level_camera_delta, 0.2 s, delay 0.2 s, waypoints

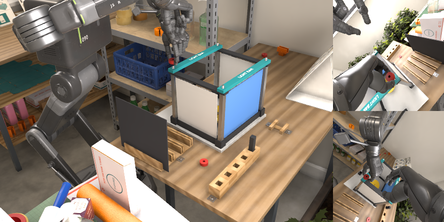R 10 402 1033, 7 100 7, 58 -9 81, 23, tips 15 28 125, 24 66 126, 7 66 126, -10 40 66, -22 39 59. L -2 541 1128, -1 100 -1, -50 0 87, 13, tips 16 -27 124, 15 -64 125, 7 -45 62, -10 -43 56, -22 -42 51. Base. Camera 1629, -3 56 83, 100 5 0

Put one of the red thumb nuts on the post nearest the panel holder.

R501500501500500500500t500500500i500500500m500500500r500501499l500500500 L501501501501500500487t500487497i503514496m500500501r500500500l500500501 B500500501
